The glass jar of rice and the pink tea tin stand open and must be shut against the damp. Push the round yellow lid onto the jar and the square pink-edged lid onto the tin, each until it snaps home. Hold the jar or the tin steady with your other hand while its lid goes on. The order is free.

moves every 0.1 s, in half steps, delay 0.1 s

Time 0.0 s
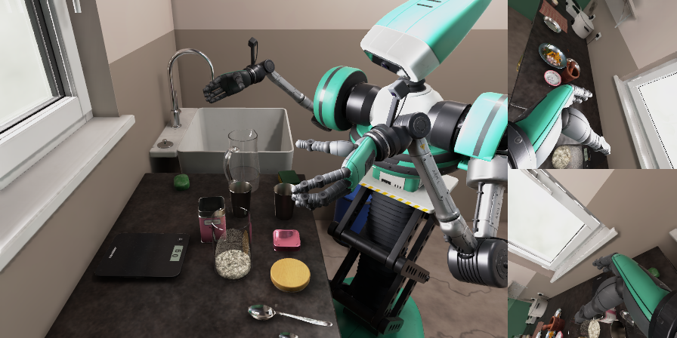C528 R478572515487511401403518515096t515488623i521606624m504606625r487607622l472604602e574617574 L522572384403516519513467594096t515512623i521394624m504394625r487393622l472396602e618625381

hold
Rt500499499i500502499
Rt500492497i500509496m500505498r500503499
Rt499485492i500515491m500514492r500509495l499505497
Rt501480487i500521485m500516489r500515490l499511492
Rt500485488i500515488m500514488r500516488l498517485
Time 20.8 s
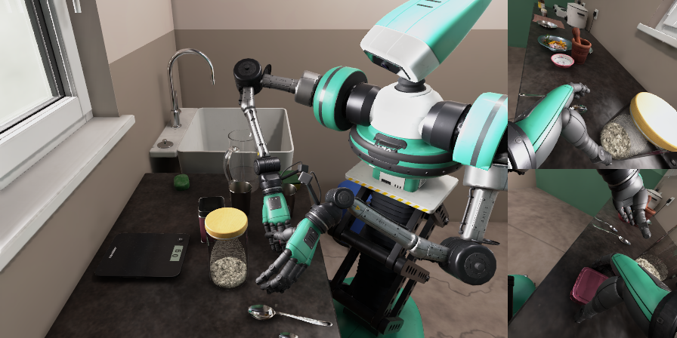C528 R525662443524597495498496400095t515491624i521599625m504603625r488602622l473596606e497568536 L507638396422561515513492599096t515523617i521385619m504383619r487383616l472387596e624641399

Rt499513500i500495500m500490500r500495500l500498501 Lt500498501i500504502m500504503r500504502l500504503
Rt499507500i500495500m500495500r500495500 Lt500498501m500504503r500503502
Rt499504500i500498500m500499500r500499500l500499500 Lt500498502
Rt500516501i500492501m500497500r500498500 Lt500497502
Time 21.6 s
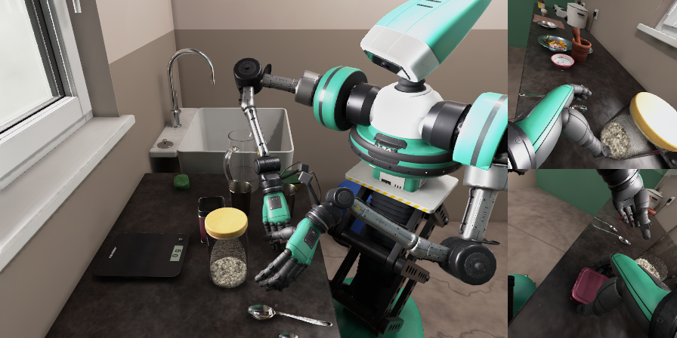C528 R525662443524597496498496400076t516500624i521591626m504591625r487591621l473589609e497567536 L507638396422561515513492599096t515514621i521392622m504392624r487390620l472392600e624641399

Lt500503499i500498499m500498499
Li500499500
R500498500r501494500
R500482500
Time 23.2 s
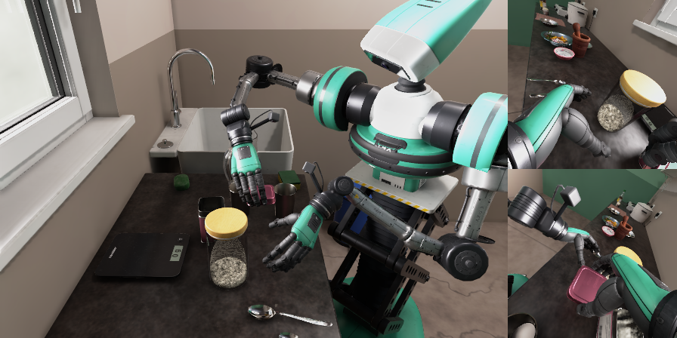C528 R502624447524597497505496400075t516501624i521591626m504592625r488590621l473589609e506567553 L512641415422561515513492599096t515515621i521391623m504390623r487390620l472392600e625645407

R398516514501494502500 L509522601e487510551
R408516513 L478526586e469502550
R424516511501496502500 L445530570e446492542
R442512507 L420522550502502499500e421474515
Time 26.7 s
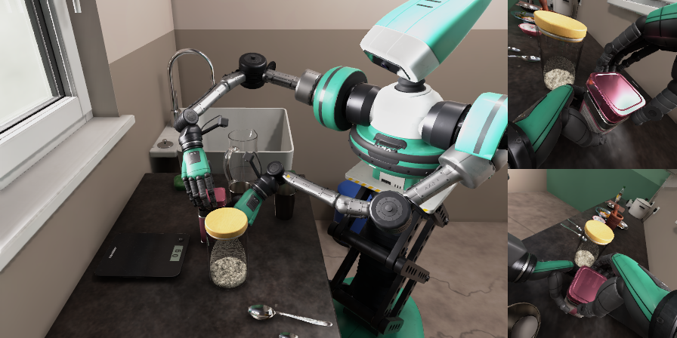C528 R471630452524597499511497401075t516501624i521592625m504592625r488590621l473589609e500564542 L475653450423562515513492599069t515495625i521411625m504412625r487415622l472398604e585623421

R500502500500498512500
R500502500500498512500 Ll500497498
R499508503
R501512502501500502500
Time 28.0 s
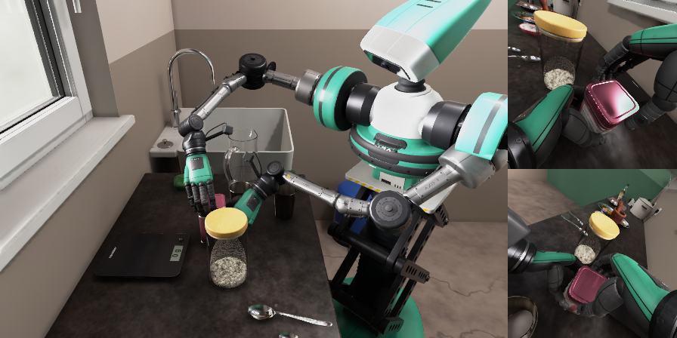C528 R471635452516599500513498401075t516501624i521592625m504592625r488590621l473589609e500565542 L475653450423562515513492599069t515495625i521411625m504412625r487415622l472395602e585623421

R500518500
R501522502
R501522502
Ri499482500m500492500r500495500
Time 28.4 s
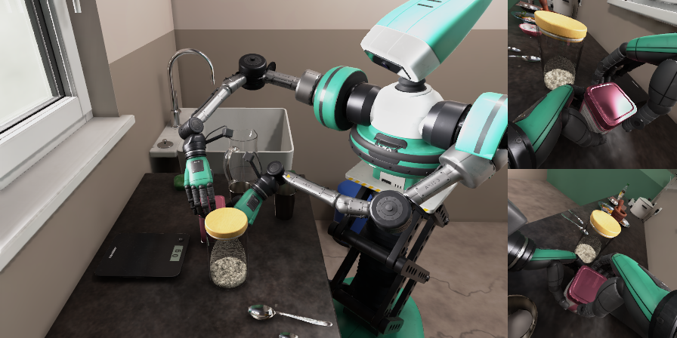C528 R471637452515599500513498401075t516500624i521591625m504591625r488589621l473589609e500565542 L475653450423562515513492599069t515495625i521411625m504412625r487415622l472395602e585623421

Rt501536497i499483500
Rt501535497
R501518502t500534498i499484500
R501506502
R501496502
R501496502i500483500
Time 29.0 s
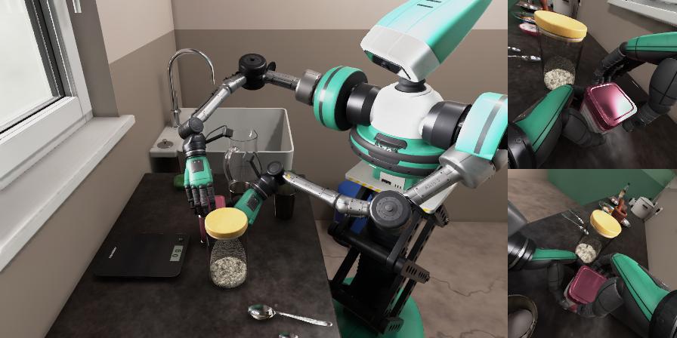C528 R471637452515599501513499401075t516500624i521591625m504591625r487589621l473589609e500565541 L475653450423562515513492599069t515495625i521411625m504412625r487415622l472395602e585623421

R501496502t501536497i500481500
Rt501537497m500491500
Rm500490499 Lt503467496l500499499
Rt500527498i499485500m500492499r500496500 Lt503475498i499515499m500509499r500504500l500499500
Rt500509501i500495501m500497500r500498500 L502498499t501491500i500505500m500503500r500501500
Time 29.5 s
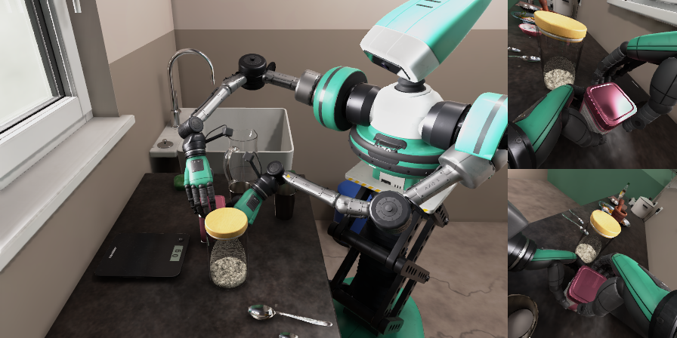C528 R471636452516599501513499401075t516501624i521592625m504592625r487590621l473589609e500565542 L475652450423562515513492599069t515495625i521411625m504412625r487415622l472395601e585623421

R500498500t500499500i500501500m500501500r500501500 Lt500501500i500499500m500499500r500499500e498492492
Rt500499500i500501500m500501500l500502500 Lt500501500i500498500m500498500r500498500l500499499
Rt500499500i500502500m500502500r500502500l500501500 L502498499t500501500i500498500m500498500r500498500e494490490
Rt500498500i500502500m500503500r500503500l500502499 L503498501t500501500i500498500m500498500r500497500e497492490
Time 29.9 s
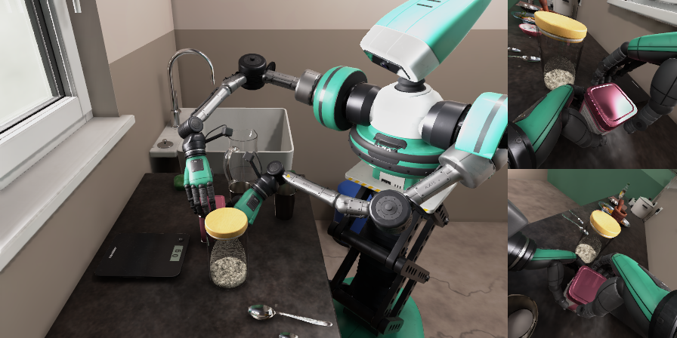C528 R471636452516599501513498401079t517499624i521593625m504593625r487591621l473590609e500565542 L475652450423562515513492599073t514498624i521410625m504411625r487414622l472394601e585622420

R500498500t500495500i500505500m500505500r500507500l500506498 Lt500505500i500495500m500494500r500493500l499491493
R501496502t499491499i500507500m500510500r500513500l499513494 L503496498t500509500i500490500m500489500r500485500l499486489
R501494502t499491499i500509499m500511500l500512495 L506494499t501513498i500489499m500485499r500483499l498483485
R500480500i500506499r500507500l500508496 L512484498i500492499r500488499l499489490e501494481
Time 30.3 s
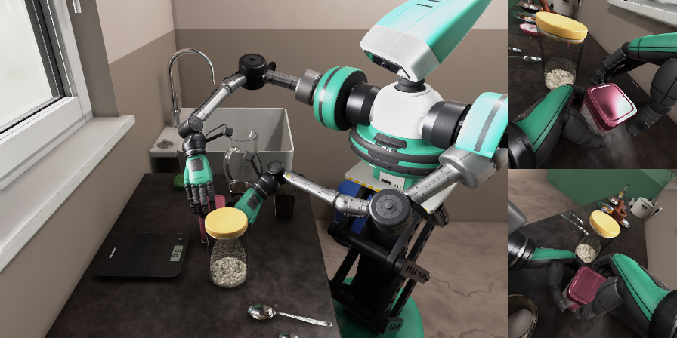C528 R471636452516599500513498401092t516493624i521600626m504600625r487599622l472597606e500565542 L476652450423562515513492599086t514504625i521403625m504404626r487405622l472389598e584621418

R500462500i500503499r500504500l500503498 L522472494i500495499r500494499l500496496e499486466
R489440501502500492500 L547462485l500501501e513494446
R477422504504500482500 L572456477l501503503e531506437
R463414507505500476500 L589462470l501503503e544514431
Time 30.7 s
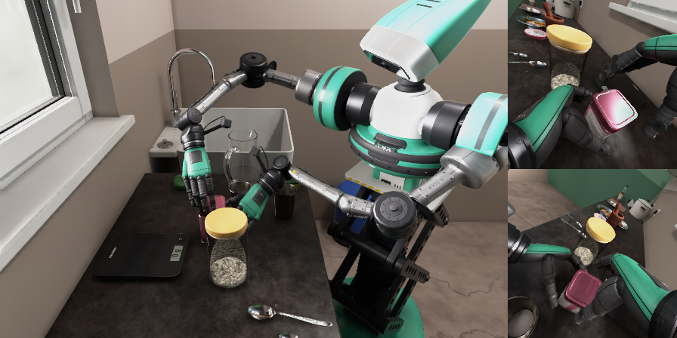C528 R470628453518598501513498401096t516488623i521605625m504607625r487607621l473603603e501563543 L482646448423562515513492599096t515513623i521394624m504393625r487393621l471379589e585620411

R452418509506500474500 L594472467l501503503
R449432508506498474500 L588484469l500504503
R456444507505498476500 L575490474l500504504
R468460504503500485500 L555494480l500504503
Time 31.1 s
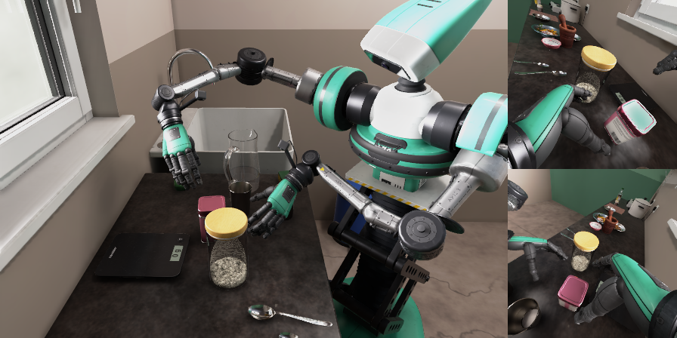C528 R461610455536593504513499401096t516487623i521605624m504607625r487608621l473602603e498558532 L501639442423561515513492599096t515513622i521393624m504393625r487393621l472384593e596623397

R480472505502500492500 L537496488l500504503
R490486503 L519498494l500504503
R497496502 L506500499l500503503
Ll500504503
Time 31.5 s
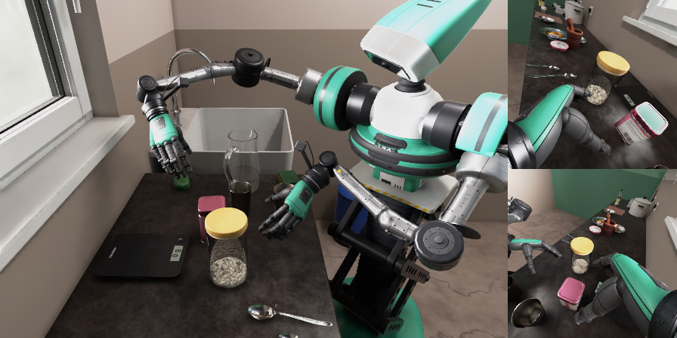C528 R456604456544590505513500401096t516487623i521605624m504607625r487608621l473602603e497557524 L510638438423562515513492599096t515513623i521393624m504393625r487393621l472389597e601625393

R500500500 Ll500504503
Ll500503502
hold
hold
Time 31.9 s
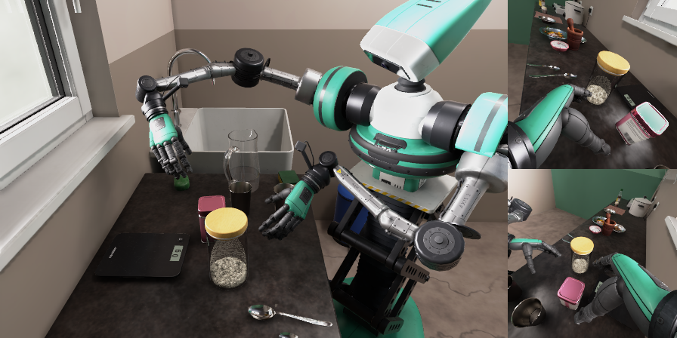C528 R456604456543590506513500401096t516487623i521605624m504607625r487608621l473602603e497557524 L510639439423562515513492599096t515513623i521393624m504393625r487393621l472394601e601625393

hold
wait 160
R512498484498504501500t500499500i500502499m500500499l499502499 L507498484499502503500t500505497i500495497m500495497r500495498l500496497
R527498462499508503500t499492496i500510495m500506496r500506496l500504497 L514498464500504504500t500510495i500493496m500489494r500491495l500492494
R543498439500514504500t500489494i500512493m500511493r501507495l500508494 L519498441498506505500t501512493i500488492m500489493l500491493
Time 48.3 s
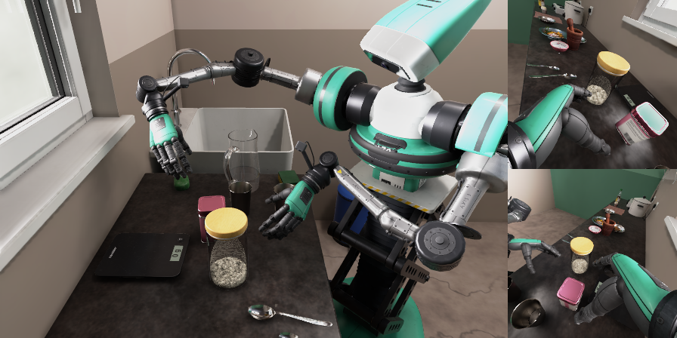C528 R457604454543590504512499401096t515487623i521605625m504607625r487608621l472604602e497557525 L510638437422561516514492599096t516514622i521393624m504392624r487391620l472393601e603625392

R555500423498518505500t498491495i500512494r501508495e505496518 L518498426498506508500t499508496i500489493r500492495l500493495
R560500415497520506500i500509495r500506497e502500512 L502498414497506511500t498503497
R559500414497522506500t498498499i500507495e503490501 L480498412497508511500t499501499
R561500413497522506500i500506496e504478486 L456500422497510511500
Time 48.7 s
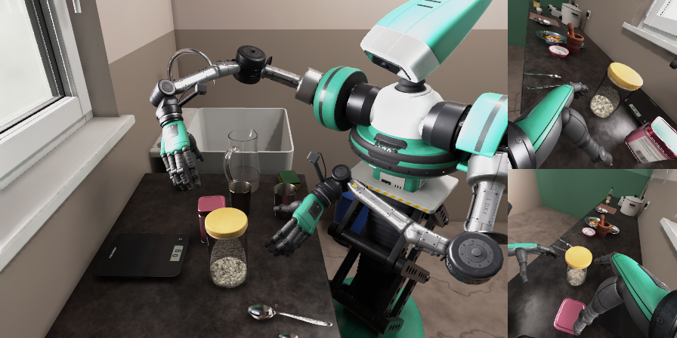C528 R467604438540592499500500400096t514476618i521614621m503618618r488617616l473609599e498556527 L512638422420557518518494598096t515525616i521382617m504381617r487381614l472384594e615623380

R563506412497520506500t500501499i500505496e505474476 L437504437497508511500
R558524416498520505500t502501500e503480469 L426516459499508510500
R552540425499520507500e499490466 L422524480499508510500
R538558446498520505500i501504497e497500474 L430526498498504508500
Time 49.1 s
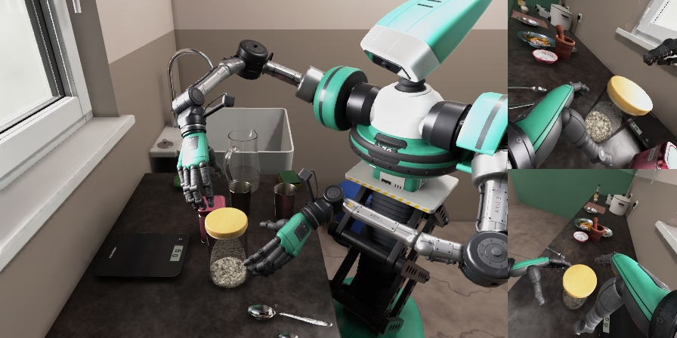C528 R479606419534594493484498401096t514477617i521616620m503618618r487618615l473609599e499551522 L500639409417551523526498597096t515526615i521381616m504381617r487380614l472385594e616619377

R523566471498516505500i501504497 L443526509498502505500
R510556490498510504500 L461520513499502503500
R503540498499506503500i500504497 L475514512
R500520500i500504497 L486506508
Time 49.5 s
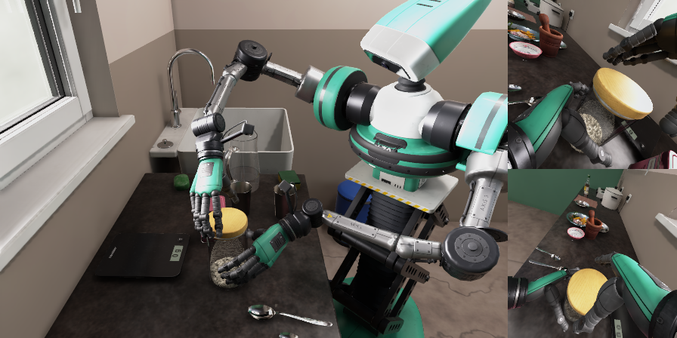C528 R485619411530595489473497404096t515477617i521616619m504618618r487618615l473609599e498551517 L487645409416547525529500596096t515526615i521381616m504381617r487380614l472385594e609621382

R500506500500502500500i500504497
Ri500504497 L501500502
Ri500504497
Ri500504497
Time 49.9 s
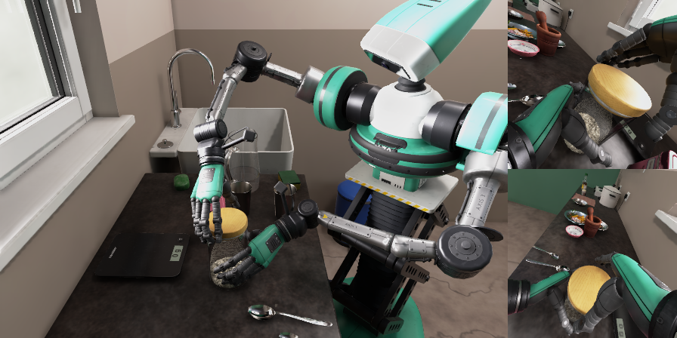C528 R485622411529595488472497404096t515477617i521616619m504618618r487618615l473609599e498551517 L485646410416547525529500596096t515526615i521381616m504381617r487380614l472385594e608621383

Ri500504497l499503497
Rt500506503i500485506m500495504r500493504l499492505 Lt500496503i500507505m500505504r500506504l500505504
Rt500512506m500489507r500487506 Lt500489507i500513508m500510507r500512507l500510508
Rt500511506m500488506r500487505 Lt500488506i500515507m500512507r500513507l500511508
Rt500508504i500501500m500487503r500489503l500497501 Lt500491504i500515504m500512504r500512504l500507505
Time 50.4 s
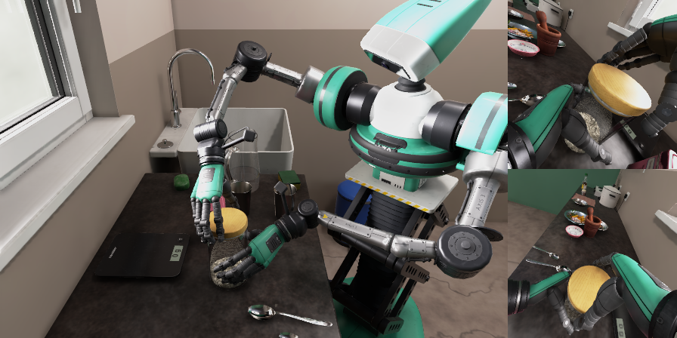C528 R485622411529595488472497404096t515482620i521603625m504613622r487611619l473601604e498551517 L485646410416547525529500596096t515521619i521387621m504385621r487386618l472391599e608621384

Rt500504501i500501500m500499500r500495501l499502499 Lt500496501i500501500m500512502r500511502
Rt500517503i500493502m500499500 Lt500491503i500499500m500499500r500502500
Rt500528503i500484503m500497500l499504498 Lt501479505i500505502m500499500
Rt500530503i500481504m500494501 Lt502469504i499517504m500503500
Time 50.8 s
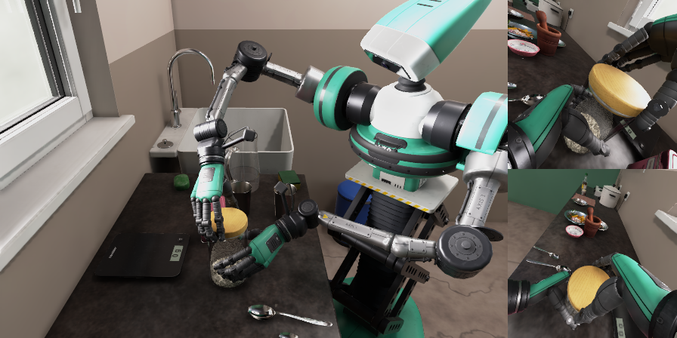C528 R485621411529595488472497404096t515488623i521602625m504605625r487601622l473598606e498551517 L486646410416547525529500596096t514513622i521394623m504397625r487399622l472398604e608621384

Rt501528503i499477503m501487501r500498500l500501499 Lt501469503i500520504m500506500
Rt501529504i499473501r500493500l500497501 Li500521505m500507501
Rt501529503i499472500m500490500r500491500l500496502
Rt501528504i499478500m500492500 Li499519504
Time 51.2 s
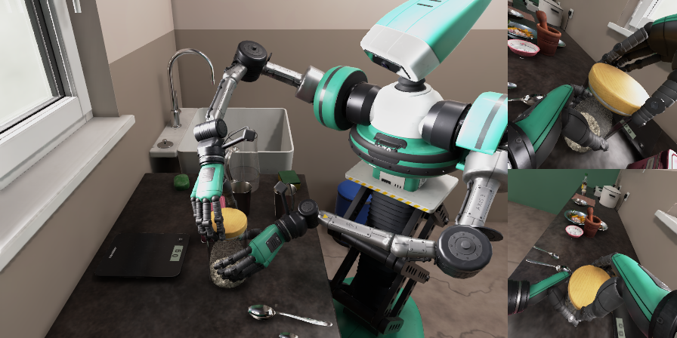C528 R485621411529595488472497404094t514491623i522600626m504600625r487599622l473595607e498551517 L486646410415547525529500596096t514507624i521395624m504396625r487397621l472398604e608621384

R501504502t502531504i499482501r500497500 Li499517504
R501508502t502528504i499484501m500494500
R501512502t501524504i499485501m500495500
R500516500t500521504i499486502m500495501
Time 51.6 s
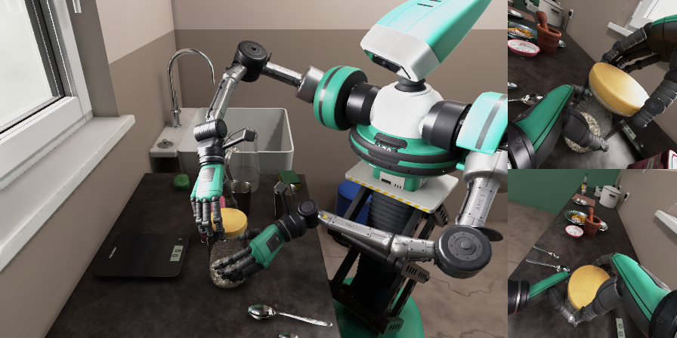C528 R485622411529595488472497404094t515490623i522598625m504600625r487596621l473593608e498551517 L486646410415547525528500596096t514508624i521395624m504397625r487397621l472398604e608621384

R500520500500500500500t500519504
R503522501t499523504i498484502
R501524502t498536504i498478501m500492500r501496501
R501522502t498539503i498476501m500491500 Lt503472503i500518504
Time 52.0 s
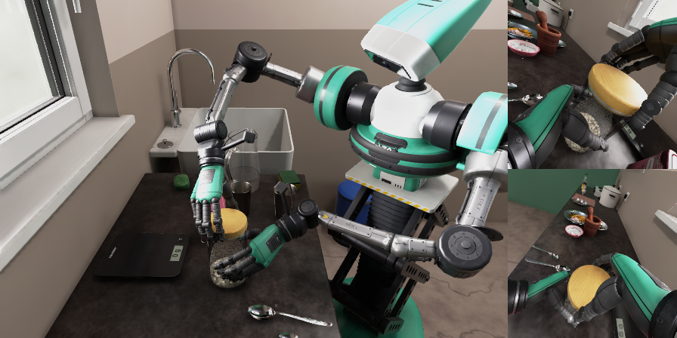C528 R484622411528595488472496404095t517488623i522598625m504599625r487595621l473593608e497552517 L486646410415547525528500596096t514507624i520395624m504396625r487397621l472398604e608621384

Rt499541503i499478501m500490500r500495501
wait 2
R501508502
R503496501
R502496499 Lt503473503i500519504
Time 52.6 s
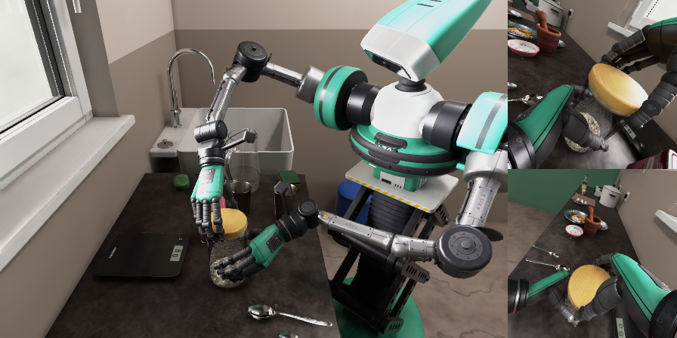C528 R485622411528595488472497404093t517491624i522598625m503599625r487596622l473593608e498552517 L486646410415547525529500596096t514507624i521395624m504396625r487397621l472398604e608621384

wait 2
R500500500t500519503i500489501m501495500r501498500 Lt501486502i500509502m500503500
R500502500t501500500i500499500m500499500r500499500 Lt500499500i500499500m500499500
Rt500499499i500501500m500501500r500501500l500501500 Lt500501500r500499500l500499499
Rt500499499i500501500m500502500r500502500l500502499 Lt500501500i500499499m500498500r500498500l500498499
Rt499499499i500502500m500502500r500503500l500503499 Lt500501500i500499499m500498500r500497500l500497498
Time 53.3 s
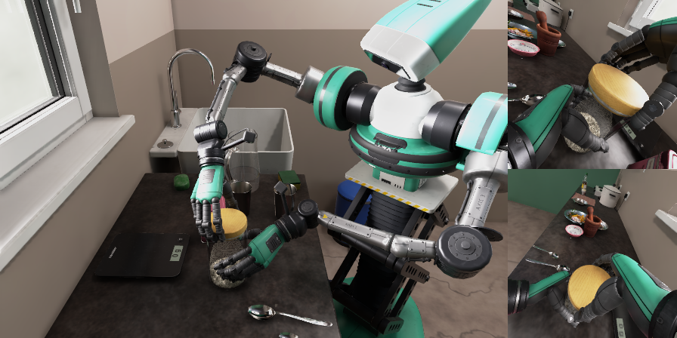C528 R484622411529595488472497404096t517488623i522600624m503600625r487596622l473593608e498552517 L485646410415547525528500596096t514510623i521393623m504395625r487396621l472398604e608621384

Rt499498499i500502500m500503500r500503500l500504498 Lt501501500i500498498m500497499r500497500l500497498
Rt499492496i500511497m500511497r500511498l499510495 Lt501508497i500489494m500492497r500492496l500493495
Rt498486493i500516493m501514494r501518494l500516491 Lt501516492i500486491m500489493r501492495l499486490
Rt499489494m501512495r501516494 Lt502514492i500487492m500490494r500489493
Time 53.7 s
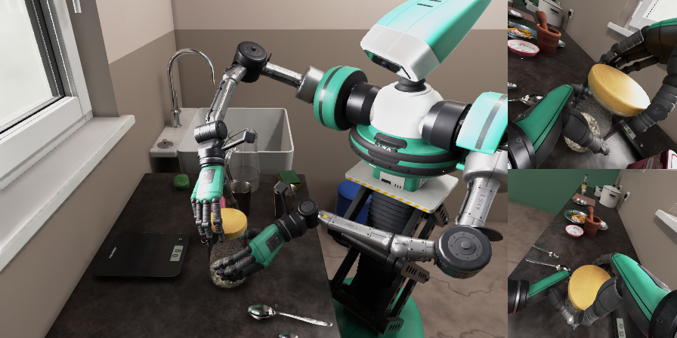C528 R485622411529595488472496404096t516485621i522605624m503606624r487602621l473596606e497552517 L485646410415547525529500596096t514514622i521389620m504391624r487391620l473396602e608621384

Rt499495497i499506496m501506497 Lt499506495i500494496m500494496l500494495
R501498502t500501500l500504497 L503498498t500500499i500499500l500498498
R499486503t501503501l499504497 L516492496i500503502e511494487
R497468506t501502501l499504497 L532482491i500504503e524492477
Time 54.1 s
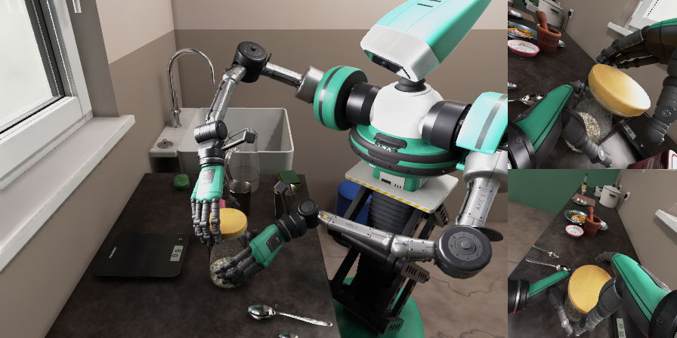C528 R485622411529595488472496404096t515475616i521617617m504617619r487618615l473610598e498552517 L486646410416547525529500596096t515526615i521377613m504381618r487381614l472386595e608621383

R497446515499500494500t500501501l499504497 L552470482e543490466
R500432525498500488500 L567462476e557486459
R510430534497500483500 L571458467e565480456
R520436539498498480500 L567456455e569474459
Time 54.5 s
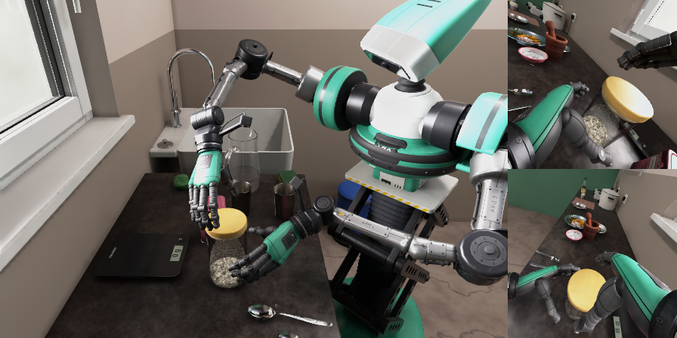C528 R484612414533594487471497404096t515477617i521617617m504617619r487618615l472614595e499550522 L496640406415547525528500596096t515525615i521381616m504381618r487380613l473386595e616619376

R524448539498498480500 L550462451e559472467
R524460535500498484500 L531470450e545474474
R518472524500498488500 L519478460e533480481
R512482516501500493500 L511484471e521486488
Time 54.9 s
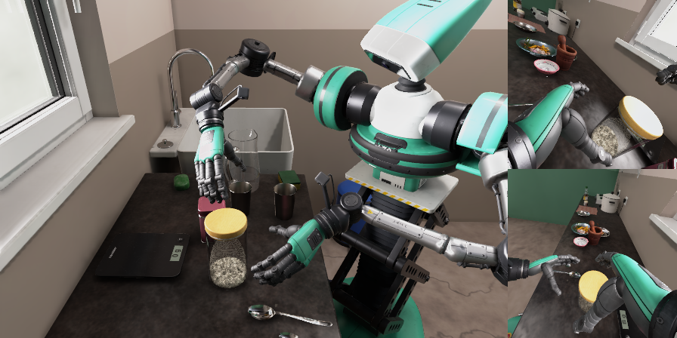C528 R490600422545588485472499404096t515477617i521617617m504617619r487618615l472615595e500551532 L507632396415547525528500596096t515525615i521381616m504381618r487380613l473386595e629613369

R505492509 L506494485e510492494
R502498503 L502498496
hold
hold
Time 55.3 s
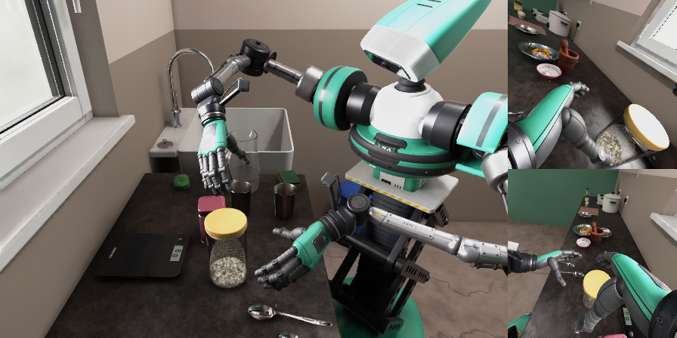C528 R491598424548587485471500404096t515477617i521617617m504617619r487618615l472615595e501552534 L509630392416547525529500596096t515525615i521381616m504381618r487380613l473386595e632611367

hold
hold
hold
hold
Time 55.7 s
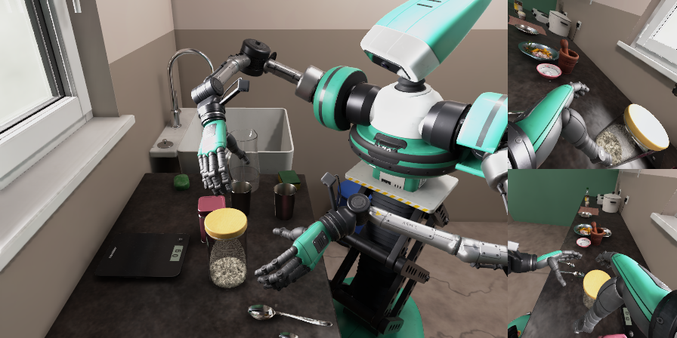C528 R491598424548587486471500404096t515477617i521617617m504617619r487618615l472615595e501552534 L509630392415547525529500596096t515525615i521381616m504381618r487380613l473386595e632611367

hold
hold
hold
hold
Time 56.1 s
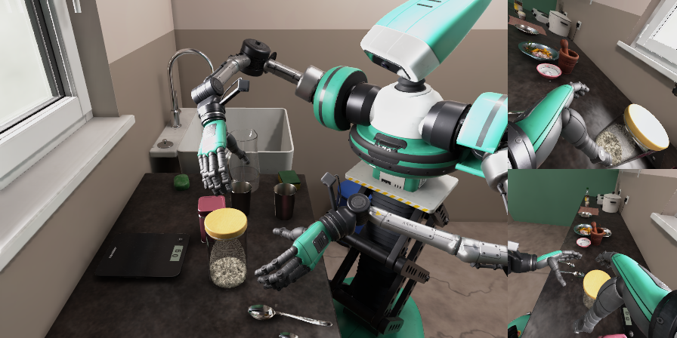C528 R491598424548587486471500404096t515477617i521617617m504617619r487618615l472615595e501552534 L509630392415547525529500596096t515525615i521381616m504381618r487380613l473386595e632611367

done
